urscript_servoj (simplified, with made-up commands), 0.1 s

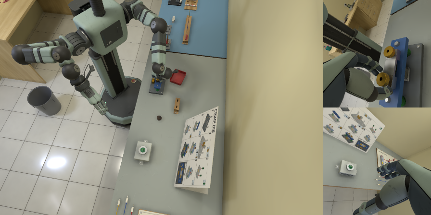R joints 164 57 43 105 71 -14 -47, 479 -344 385, 0 0 -100, 100 0 0, 81, tips 13 -10 103, 18 89 104, 3 90 105, -11 90 102. L joints 107 -5 42 69 70 -66 146, 425 84 102, -1 0 -100, 100 -8 -1, 35, tips 13 -16 105, 19 -62 105, 6 -63 105, -8 -34 55. Torso joints 755. Base. Camera 1016 -447 1241, -33 31 -89, 70 71 -1
right: servoj([2.8547, 0.9945, 0.7576, 1.8375, 1.2365, -0.2504, -0.8239])
right: rq_move(0)
right: set_thumb([0.013, -0.010, 0.103])
right: set_index([0.018, 0.089, 0.104])
right: set_middle([0.003, 0.090, 0.105])
right: set_ring([-0.011, 0.090, 0.102])
left: servoj([1.8588, -0.0855, 0.7248, 1.2040, 1.2270, -1.1558, 2.5425])
left: rq_move(146)
left: set_thumb([0.013, -0.016, 0.105])
left: set_index([0.019, -0.062, 0.105])
left: set_middle([0.006, -0.063, 0.105])
left: set_ring([-0.008, -0.034, 0.055])
set_torso([0.755])
set_base([0.000, 0.000, 0.0000])

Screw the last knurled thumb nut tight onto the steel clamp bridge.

right: servoj([2.8570, 0.9969, 0.7567, 1.8377, 1.2381, -0.2506, -0.8261])
left: servoj([1.7548, 0.1756, 1.0360, 1.2648, 1.2834, -0.9604, 2.9162])
left: set_index([0.019, -0.063, 0.106])
